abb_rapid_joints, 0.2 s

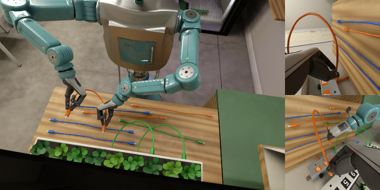R joints 131 55 -118 121 75 -50 -45, 536 -226 292, 76 -33 -56, 0 87 -50, 0, tips 15 39 125, 16 56 127, 7 45 64. L joints 97 7 -115 96 16 -40 30, 540 -103 132, 76 1 -64, -1 100 0, 0, tips 15 -37 125, 16 -54 126, 6 -45 64. Torso joints 304. Base. Camera 764 96 975, -44 -3 -90, -14 99 3
T_ROB_R: MoveAbsJ [131.1,54.9,-118.3,121.0,74.9,-50.1,-44.6], vmax, fine, tool0;
T_ROB_R: g_MoveTo 0.0;
T_ROB_R: Set_thumb [14.6,38.6,125.2];
T_ROB_R: Set_index [16.0,56.2,126.6];
T_ROB_R: Set_middle [6.7,44.5,64.1];
T_ROB_L: MoveAbsJ [97.0,7.0,-115.3,95.5,16.1,-40.0,30.0], vmax, fine, tool0;
T_ROB_L: g_MoveTo 0.0;
T_ROB_L: Set_thumb [15.3,-36.7,125.1];
T_ROB_L: Set_index [16.4,-54.5,126.4];
T_ROB_L: Set_middle [6.4,-45.0,64.3];
Set_torso [304.3];
Set_base [0.0,0.0,0.0];

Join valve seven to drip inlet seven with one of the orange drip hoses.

T_ROB_R: MoveAbsJ [128.2,50.6,-118.0,111.7,77.8,-46.5,-50.4], vmax, fine, tool0;
T_ROB_R: Set_thumb [16.5,53.9,120.3];
T_ROB_R: Set_index [18.8,40.4,120.7];
T_ROB_R: Set_middle [6.7,44.5,63.0];
T_ROB_L: MoveAbsJ [97.5,4.5,-117.0,82.9,20.0,-29.2,27.1], vmax, fine, tool0;
T_ROB_L: g_MoveTo 0.6;
T_ROB_L: Set_thumb [16.4,-52.7,120.1];
T_ROB_L: Set_index [18.4,-39.5,120.4];
T_ROB_L: Set_middle [6.4,-45.1,63.4];
Set_torso [305.8];
